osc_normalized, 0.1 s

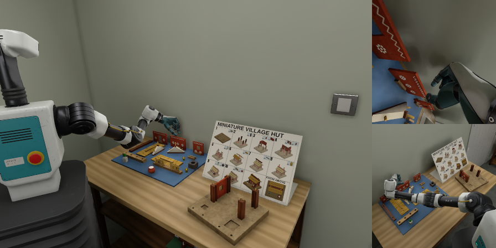R 418 -700 114, -61 -36 -70, 51 -86 0, 9, tips 15 30 125, 16 64 125, 7 43 74, -10 41 66, -22 39 59. Base. Camera -902 -247 665, 88 -34 -33, -38 -92 -5

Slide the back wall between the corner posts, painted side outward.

[0.000, 0.000, 0.000, 0.000, 0.000, 0.000, 0.82, 0.000, 0.000, 0.000, 0.000, 0.000, 0.000, 0.000, 0.000, 0.000, 0.000, 0.000, 0.000, 0.000, 0.000, 0.000, 0.000, 0.000, 0.000]
